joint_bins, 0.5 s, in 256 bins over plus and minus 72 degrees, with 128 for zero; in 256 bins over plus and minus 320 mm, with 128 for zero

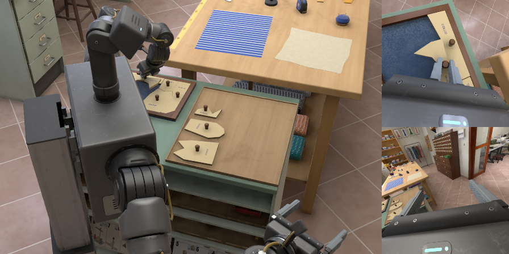R joints -9 56 64 136 -67 9 -86, 423 -439 1248, 88 46 -14, 47 -88 1, 110. L joints 57 80 -84 78 -76 -33 24, 295 778 872, -21 53 -82, 93 37 0, 17. Torso joints 788. Base. Camera -38 -1000 2087, 22 73 -65, 96 -30 0

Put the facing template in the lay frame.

128 128 128 128 128 128 128 255 124 125 127 122 134 130 127 0 128 128 128 128
